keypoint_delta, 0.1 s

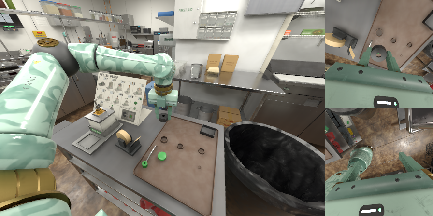R 521 199 -91, 0 100 0, 85 0 -52, 110. L 6 300 379, 2 100 1, 98 -1 -21, 42. Base. Head 31 34. Camera 496, 0 56 83, 100 0 0

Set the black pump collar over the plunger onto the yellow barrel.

R500500500500500500500500500 L464486507495501508501500488 B500500500 E499500
